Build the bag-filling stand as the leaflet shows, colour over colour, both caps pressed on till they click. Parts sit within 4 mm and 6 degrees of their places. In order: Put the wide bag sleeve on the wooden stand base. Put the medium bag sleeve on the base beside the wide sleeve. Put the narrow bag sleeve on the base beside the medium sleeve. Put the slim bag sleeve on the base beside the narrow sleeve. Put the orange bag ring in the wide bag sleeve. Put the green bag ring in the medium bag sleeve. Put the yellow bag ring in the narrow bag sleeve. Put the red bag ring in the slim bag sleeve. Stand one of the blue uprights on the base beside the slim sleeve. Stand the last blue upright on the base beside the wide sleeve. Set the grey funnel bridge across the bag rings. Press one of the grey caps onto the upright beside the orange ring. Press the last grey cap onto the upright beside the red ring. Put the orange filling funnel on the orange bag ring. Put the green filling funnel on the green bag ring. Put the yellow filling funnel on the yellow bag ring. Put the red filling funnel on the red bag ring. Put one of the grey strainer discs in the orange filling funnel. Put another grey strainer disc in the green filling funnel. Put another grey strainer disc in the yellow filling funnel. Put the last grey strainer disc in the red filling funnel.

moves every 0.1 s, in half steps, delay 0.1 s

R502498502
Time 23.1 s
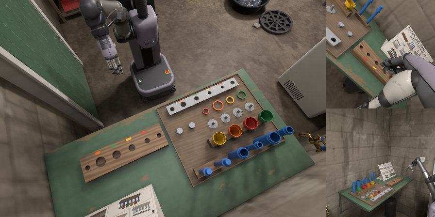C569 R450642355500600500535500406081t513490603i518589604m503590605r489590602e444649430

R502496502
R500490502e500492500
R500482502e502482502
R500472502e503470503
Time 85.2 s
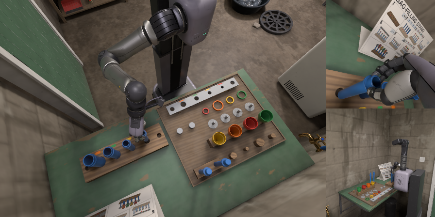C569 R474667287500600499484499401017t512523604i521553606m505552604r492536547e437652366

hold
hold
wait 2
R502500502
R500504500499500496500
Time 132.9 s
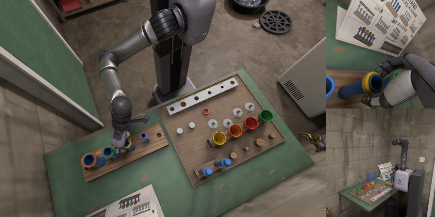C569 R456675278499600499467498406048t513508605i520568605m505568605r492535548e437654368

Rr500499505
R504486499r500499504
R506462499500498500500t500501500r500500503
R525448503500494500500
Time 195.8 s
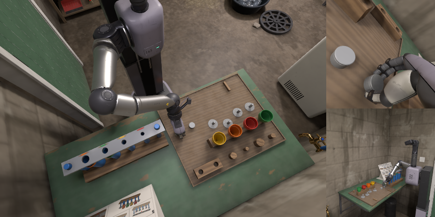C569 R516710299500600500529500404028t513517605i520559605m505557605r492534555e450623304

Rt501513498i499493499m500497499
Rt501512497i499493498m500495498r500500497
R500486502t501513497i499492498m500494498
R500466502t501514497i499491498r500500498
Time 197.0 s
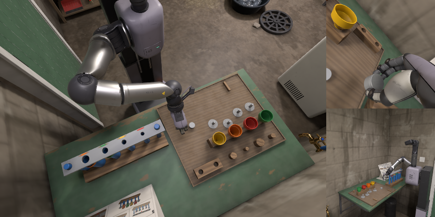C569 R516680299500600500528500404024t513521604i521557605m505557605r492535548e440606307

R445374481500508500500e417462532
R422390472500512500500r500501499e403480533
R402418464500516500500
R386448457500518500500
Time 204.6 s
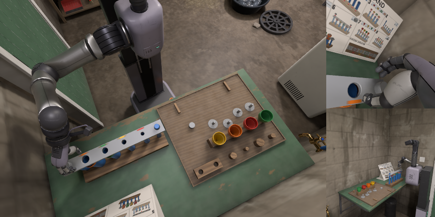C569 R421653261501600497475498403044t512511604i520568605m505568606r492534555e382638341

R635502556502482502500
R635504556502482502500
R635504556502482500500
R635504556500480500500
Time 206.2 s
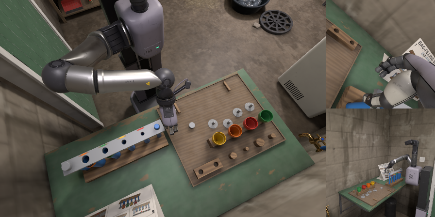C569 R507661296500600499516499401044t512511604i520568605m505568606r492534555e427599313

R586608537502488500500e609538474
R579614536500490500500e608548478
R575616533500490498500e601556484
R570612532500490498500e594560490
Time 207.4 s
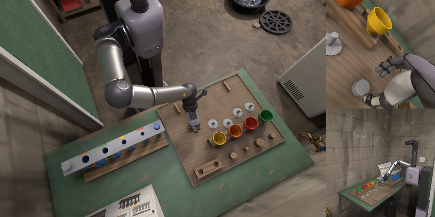C569 R532700306500600500528501404044t512511604i520568605m505568606r492534555e464617307

hold
R500500502
R499510504
R499524506
R499536506498500500500
R499540504
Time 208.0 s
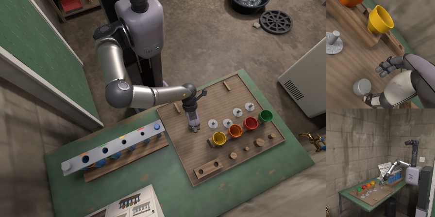C569 R532702306500600501527501404044t512511604i520568605m505568606r492534555e464618307

R499540504
R501536504
R498526502
R500514502
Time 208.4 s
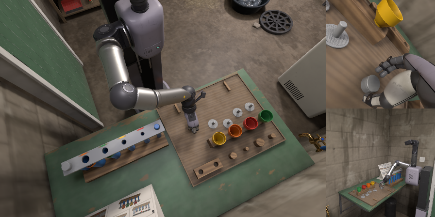C569 R532708307500600500527500404044t512511604i520568605m505568606r492534555e466622307

hold
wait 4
R498498502
hold
hold
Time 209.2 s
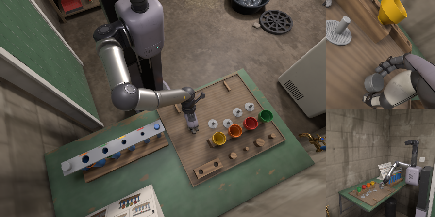C569 R532710307500600500528500404044t512511604i520568605m505568606r492534555e467623308

hold
Rt500502500i500498500m500498500
Rt500505500i500495500m500494500
hold
Rt500505500i500495500m500494500
Rt500504500i500495500m500494500
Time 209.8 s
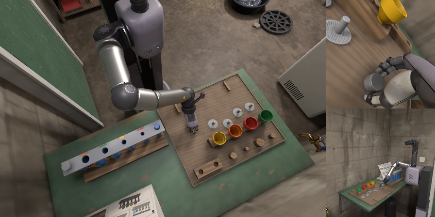C569 R532710307500600500528500404036t512515604i520564605m505563606r492534555e467623307

Rt500504500i500495500m500494500
Rt500504500i500495500m500494500
Rt500504500i500495500m500494500
Rt500499500i500495500m500499499
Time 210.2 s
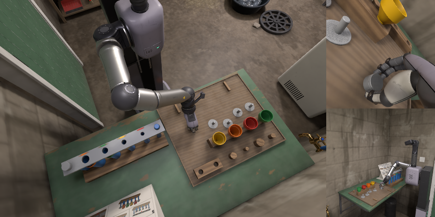C569 R532710307500600500527500404027t512518604i520558605m505557606r492534555e467623307

Rt501506499i499498499m500497498
Rt501515496i499495498m499494497r500500498
Rt502523494i498493498m499491497
Rt502521494i499491498r500500497
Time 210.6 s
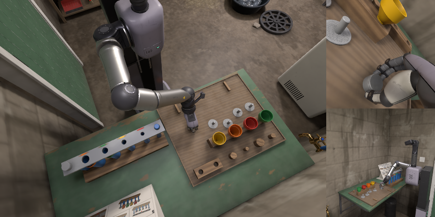C569 R532710307500600500527500404025t513519604i520557605m505555605r492534555e467623307

R498484502i499490497m500490496
R498464500i499489497m500489496r500500498e485482497
R489434498500498500500r500500498e466462495
R478410494500496500500
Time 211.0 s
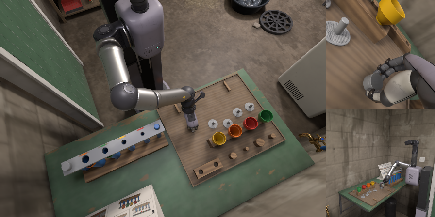C569 R531708307500600500527500404023t513520604i520557605m505555605r492534552e466622307

R465390491500494500500m500490496r500500498
R457376489500492500500
R450372486500492500500t501519494r500500498e406426508
R448370487500492500500e399434514
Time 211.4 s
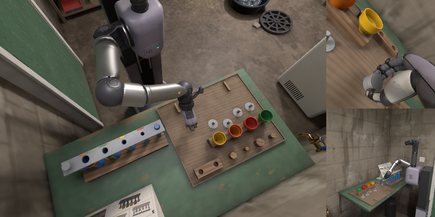C569 R527692305500600500530500405023t513520604i520557605m505555605r492534550e456611307

R444372486500492500500e394444519
R439376483500490502500r500501499e391452526
R430380480500488502500e382466530
R424386478500486502500e377482535
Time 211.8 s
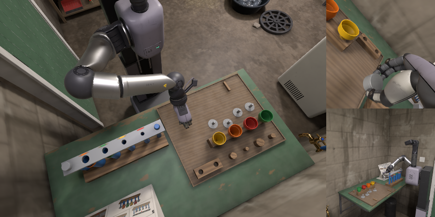C569 R518671302500600500535500406023t512520604i520557605m505555605r492534548e439601310

R411402475500486500500
R397424471500484500500r500501499
R399452471500484500500
R411478475500484502500
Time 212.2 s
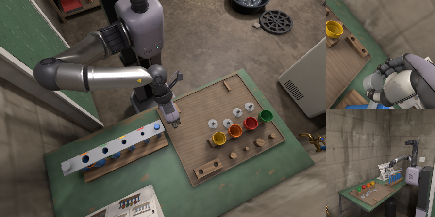C569 R503654298500600500542500409023t512520604i520557605m505555605r492535548e418600316

R435504482500488502500
R459522489
R478526494
hold
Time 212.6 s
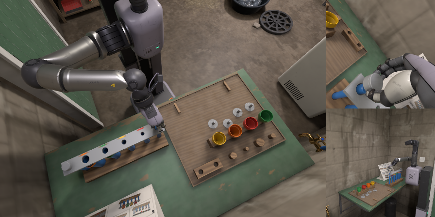C569 R491653294500600500549500413023t512520604i520557605m505555605r492536547e403608321

hold
hold
hold
hold
R502502502496498501500
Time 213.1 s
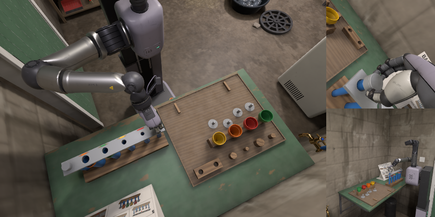C569 R489655293500600500549500413023t512520604i520557605m505555605r492536547e402609321

R504506499492498500500
R504510499490500500500
R504510499487500499500
R502510500490500500500
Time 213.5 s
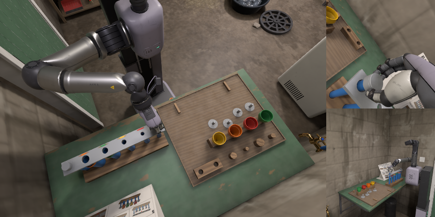C569 R489657293500600496549497413023t512520604i520557605m505555605r492536547e402610321

R502512500492500500500
R502512502
R502514502
R502512502
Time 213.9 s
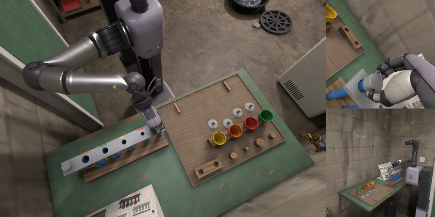C569 R490659293500600492549493413023t512520604i520557605m505555605r492536547e402610321

R502512502
R500512502
R500512502
R500512502
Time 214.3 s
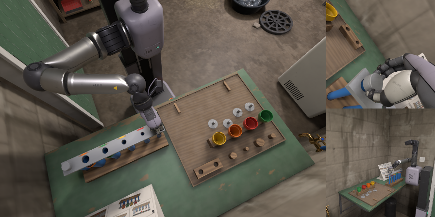C569 R490661293500600492549493413023t512520604i520557605m505555605r492536547e402611320

R502512502
R502510502
hold
hold
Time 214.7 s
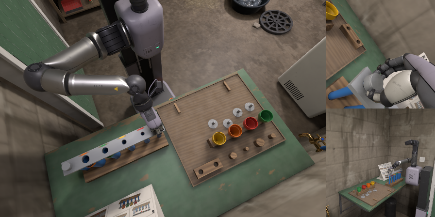C569 R490662293500600491549493413023t512520604i520557605m505555605r492536547e403611320

hold
R502506500t503525492i498487496m499488495
R502510500t504530489i498484495m499485494
R502514500t504531488m499485493
R500516500i497483494m500484493r500501500
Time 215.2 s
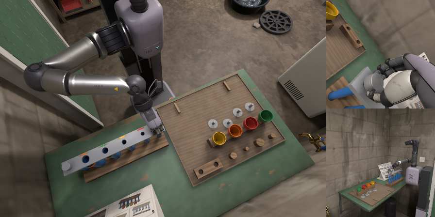C569 R490663293500600491549492413022t512521604i520556605m505555605r492536547e403611320

R500518500i497483494
hold
R502518500t505531487
hold
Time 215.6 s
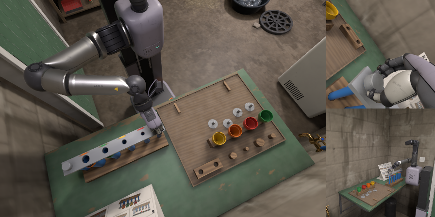C569 R490663293500600491549492413022t512520604i520556605m507555605r492537547e403612320

R502518500
hold
R500518500
R500518500
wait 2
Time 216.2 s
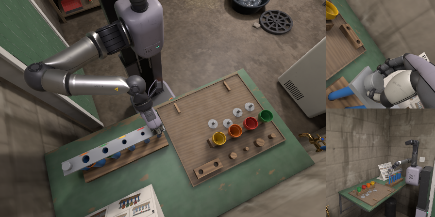C569 R490663293501600491549492413022t512521604i520556605m507555605r492537547e403612320

R502498500t503521494i498489497m498489496
R502496500t501505499i500497499m499497499
Rt500499500i500501500m500501500
Rt500498500i500503500m501503500
Rt500498500i500504500m501504500
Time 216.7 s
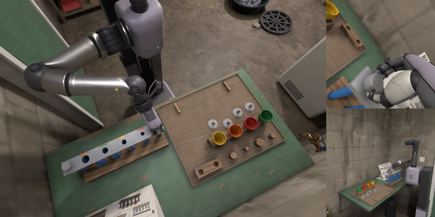C569 R490663292500600492549493413026t511518604i521557605m506556605r492537547e403611320

Rt500496500i500505500m501506500r500500501
Rt501488500i500513500m500514500r500499504
Rt501482500i500520500m499520500r500497505
Rt501483500i499518500m499518500r500498506
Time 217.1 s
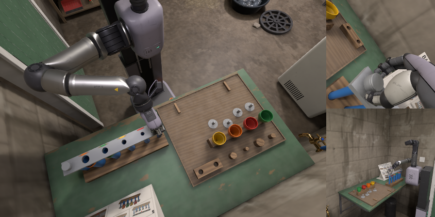C569 R490663292500600492549493413037t511514604i521563605m507563605r492536548e403611320

hold
Rm499505500r500500503
Rt500499500
R500486502
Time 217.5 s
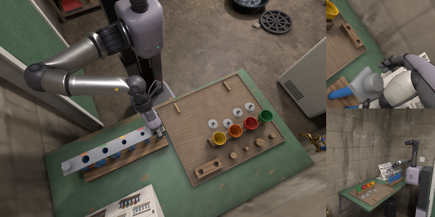C569 R490663292500600492549493413071t512497604i520581605m506580605r492534554e403611320

R500464502r500500501
R500446502
R502440502
R502450502
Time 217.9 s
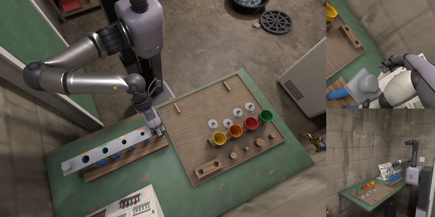C569 R489659292500600492549493413071t512497604i520581605m505581606r492534555e402610321

hold
R502486502
hold
hold
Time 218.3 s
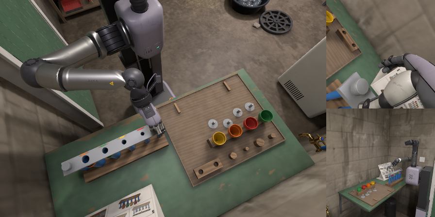C569 R490653292500600492549493413071t512498604i520581605m505581606r492534556e402608322

hold
B501503500
B503513500
B505527500
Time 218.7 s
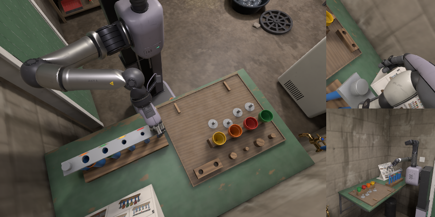C569 R490652292500600492549493413071t512498604i520581605m505581606r492534556e403608322

B508540500
B510550501
B512557501
B512560501
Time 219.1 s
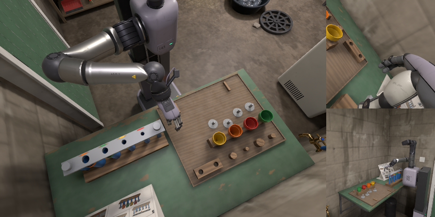C569 R509652299500600491549493413071t512498604i520581605m505581606r492534556e418608326

B512558500
B511552500
B509543501
B506532501
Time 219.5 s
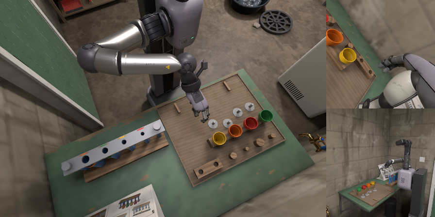C569 R532652306500600492549493413071t512498604i520581605m505581606r492534556e442608334

B504518500
hold
hold
hold
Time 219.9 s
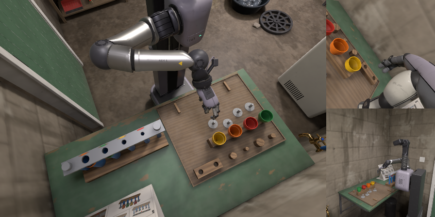C569 R539652308500600492549493413071t512498604i520581605m505581606r492534556e451608337

hold
hold
hold
hold
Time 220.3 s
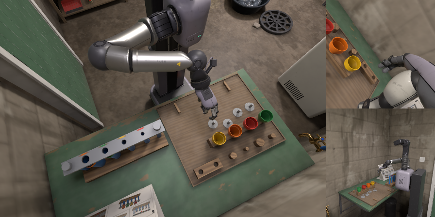C569 R538652308500600492549493413071t512498604i520581605m505581606r492534556e451608337

hold
R521512495502496500500
R546528488502494500500
R575548478504488501500
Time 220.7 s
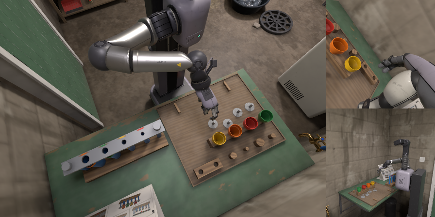C569 R540653307500600492550493414071t512498604i520581605m505581606r492534556e451608336

R596564469504486501500
R609572464506482501500
R615578463506482501500
R617576462506482499500e615518454
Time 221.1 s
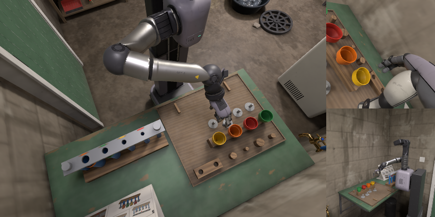C569 R557665301499600496558497419071t512498604i520581605m505581606r492534556e470604328

R613576465506482499500
R598568470506484499500
R579562477504488499500
R556554484502492498500
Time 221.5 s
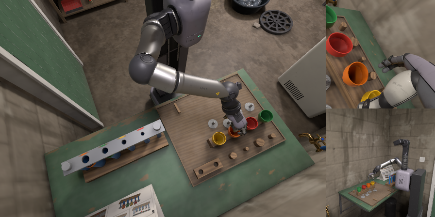C569 R572676296499600499565500424071t512498604i520581605m505581606r492534556e483607323

R537546490502494498500
R521530495
hold
R504504501
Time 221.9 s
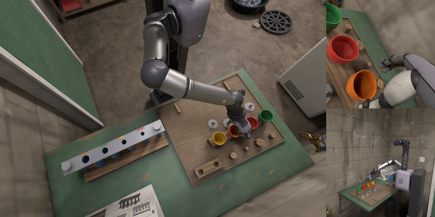C569 R578683295500600501567500426071t512498604i520581605m505581606r492534556e492611321

hold
hold
R500512502498500500500
R500524502
R500534502
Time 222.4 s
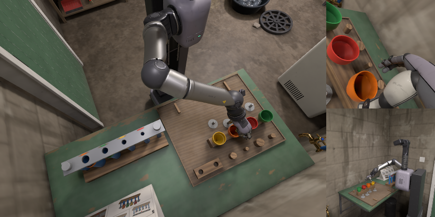C569 R578684294500600500567500426071t512498604i520581605m505581606r492534556e493612321

R500534502
R501534504
R501530504
hold
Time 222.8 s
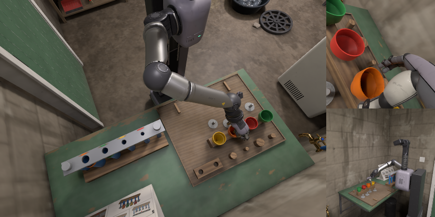C569 R578690294500600500567500426071t512498604i520581605m505581606r492534556e494614320

R500510502
hold
hold
hold
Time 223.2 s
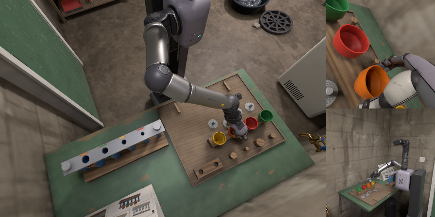C569 R578692295500600500567500426071t512498604i520581605m505581606r492534556e494616320

Rt500505500i500495500m500496500
Rt500506500i500494500
Rt500506500m500495500
Rt500506500i500494500m500495500
Rt500506500i500494500m500495500
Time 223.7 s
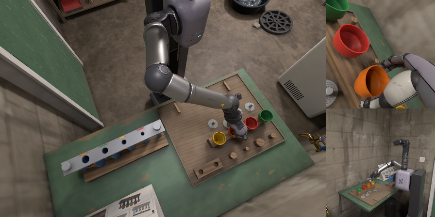C569 R578692295500600500567500426060t512503604i520576605m505577606r492534556e494616320

Rt500505500i500494500m500495500
Rt501500500i501500500m500495500
Rm500495500
Rt500505500i500497500m500499499
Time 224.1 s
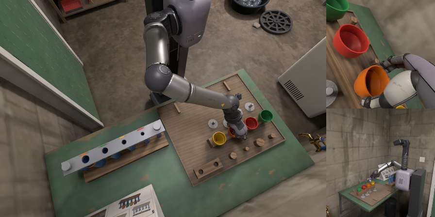C569 R578692294500600500567500426055t513505604i520573605m505572606r492534556e494616320

Rt500514500i499494500m500497499r500500498
Rt500520499i499491500m500494499
Rt501519498i499491500m500492499r500500497
R500494502t501518498i499489500m500491499
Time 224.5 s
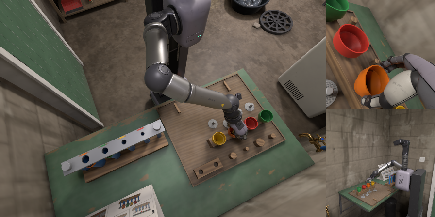C569 R578692295500600500567500426052t512508605i520572605m505572605r492534554e494616320

R500478502r500500498e494494501
R500456502i499489499r500500498e486486503
R501438504r500500498
R501426504
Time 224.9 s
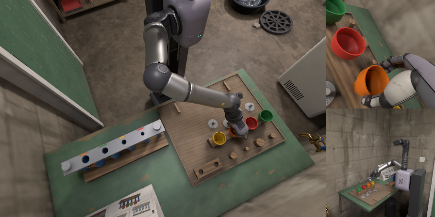C569 R578688294500600500567500426051t512508605i520572605m505571605r492534551e493615320

R497410503r500500498
R489394498500502502500
R466384493500508502500
R439388485500516500500r500501498e435462520
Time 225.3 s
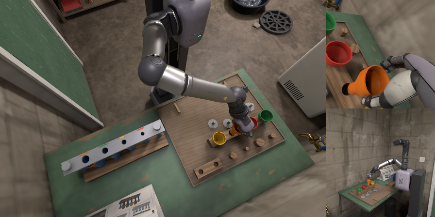C569 R576671294500600500566500425051t512507605i520571605m505571605r492534549e489606323

R407406477500524500500
R383428470500528500500
R370444467500532500500
R366452466500532500500r500501499e395508533
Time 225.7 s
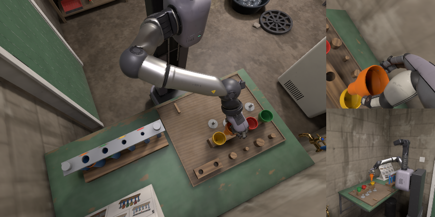C569 R562659290500600499556499417051t512507605i520571605m505571605r492535548e478603326

R366454466500534502500e399516536
R364454466500534502500e406526537
R364454466500534502500
R362454469500534502500
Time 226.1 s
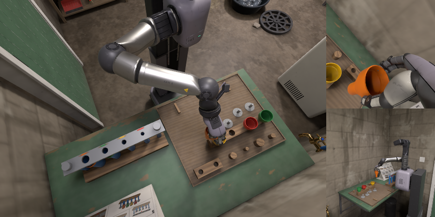C569 R539651284500600500540500408051t512507605i520571605m505571605r492536547e461605331

R362454469500534502500
R363454471500534502500
R361456471500534502500
R361460471500534502500
